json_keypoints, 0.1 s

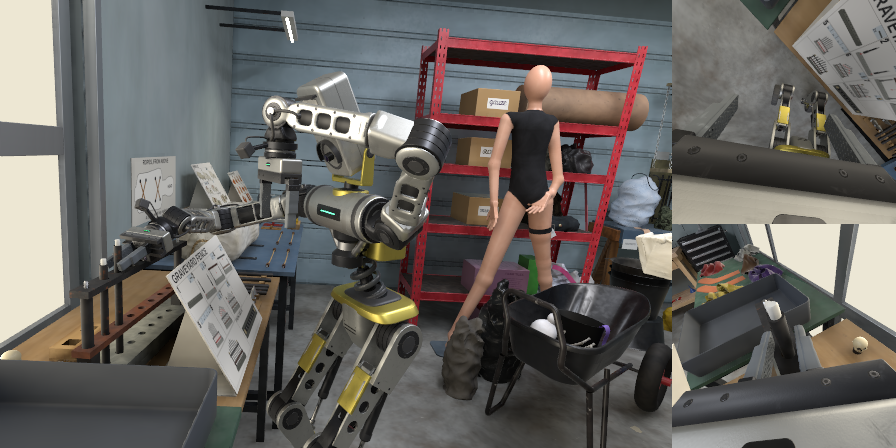R 630 -49 260, 74 58 -34, 62 -79 0, 27. L 357 188 398, 0 0 -100, 0 -100 0, 110. Base. Camera 733 967 541, -55 -82 -17, -83 55 7
{"right": {"points": [541.0, -118.9, 300.6, 615.5, -31.0, 259.7, 644.3, -67.7, 259.7]}, "left": {"points": [357.3, 187.8, 518.0, 357.3, 122.7, 398.0, 357.2, 252.7, 397.9]}, "base": [0.0, 0.0, 0.000]}

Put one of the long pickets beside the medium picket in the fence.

{"right": {"points": [539.4, -119.7, 303.5, 613.9, -31.8, 262.6, 642.7, -68.6, 262.6]}}
